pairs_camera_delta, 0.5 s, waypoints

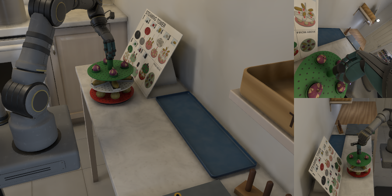R -151 -174 1138, -1 85 53, 49 46 -74, 21, tips 10 22 104, 19 57 105, 3 55 104. Base. Camera 639, 1 -85 -53

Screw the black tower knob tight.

position x=+1 y=+0 z=-1 rotation rx=+0.1 ry=+0.3 rz=+0.3 grip=+5 thumb thumb_x=-1 thumb_y=-3 thumb_z=+0 index index_x=+0 index_y=+2 index_z=+0 middle middle_x=+1 middle_y=+4 middle_z=+0 | base forward=+0 left=+0 turn_left=+0.0
